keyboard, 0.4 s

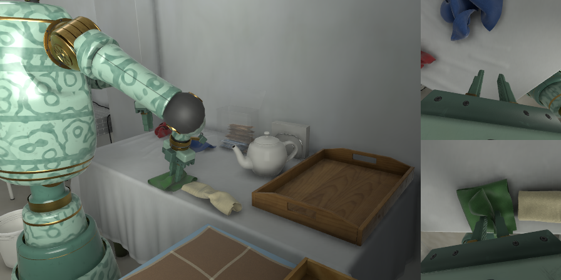R -141 467 1048, -21 96 20, 69 29 -67, 18. L -279 380 1371, 1 100 0, -23 1 -97, 31. Base. Camera 495, -1 31 95, 100 5 0

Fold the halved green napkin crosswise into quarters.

R> a6 r1 w5 k10 l10 z32
